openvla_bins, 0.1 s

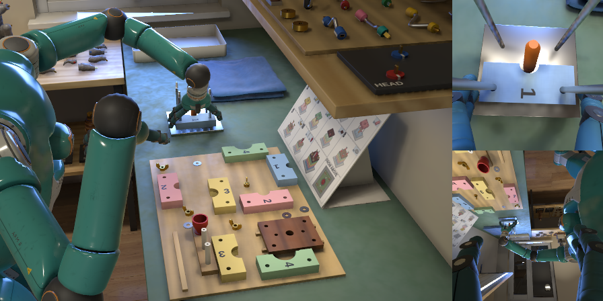R -193 -15 1077, -12 16 98, -99 9 -13, 126, tips 0 -75 146, 12 74 147, -12 74 147. L -100 -98 1789, -8 49 87, 98 -10 15, 126, tips 0 80 142, 12 -79 144, -12 -79 144. Base. Camera 877, 0 -86 -52

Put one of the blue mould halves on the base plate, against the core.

128 128 128 128 128 128 255 128 128 128 128 128 128 128 128 128 128 127 128 128 128 128 255 128 124 130 128 132 129 128 132 129 128 128 128
